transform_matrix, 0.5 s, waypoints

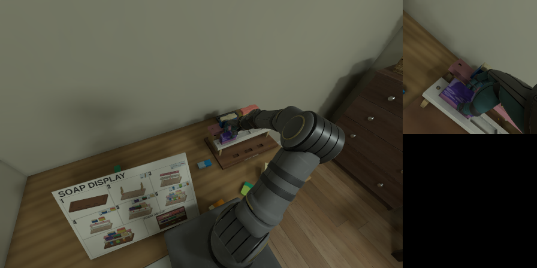R 466 -232 111, 2 12 -99, 100 0 2, 34, tips 13 16 105, 20 62 106, 5 63 106. Base. Camera 11 125 735, 61 -28 -74, -41 -91 0
matrix: 0.003 1.000 0.018 0.466 0.993 -0.005 0.117 -0.232 0.117 0.017 -0.993 0.111; gripper: 0.034; thumb: 0.013 0.016 0.105; index: 0.020 0.062 0.106; middle: 0.005 0.063 0.106
base: 0.000 0.000 0.000

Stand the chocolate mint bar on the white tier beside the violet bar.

matrix: -0.092 0.996 -0.004 0.466 0.989 0.092 0.114 -0.210 0.113 0.006 -0.994 0.141; gripper: 0.042; thumb: 0.013 0.011 0.105; index: 0.020 0.067 0.106; middle: 0.005 0.067 0.106
